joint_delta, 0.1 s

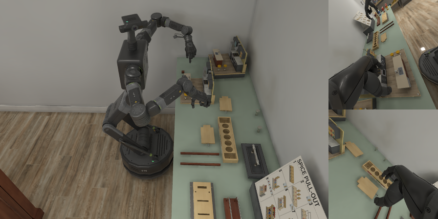R joints 81 78 -67 118 76 -70 31, 439 -329 1073, 1 0 -100, 98 18 1, 67, tips 15 6 124, 24 88 125, 6 88 125, -10 40 66, -21 39 60. L joints 117 73 -114 114 120 -57 -41, 385 251 1043, 1 -1 -100, -29 96 -1, 40, tips 15 -9 124, 15 -84 125, 7 -44 74, -10 -40 66, -22 -39 59. Torso joints 325. Base. Camera 305 -1452 2124, -6 72 -69, 100 5 -3

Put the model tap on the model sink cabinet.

Rt500500500i500500500m500501500r500500499l500500500 L524520512502492471540501t500500500i500500500m500500500r500500500l500500500 B500500500
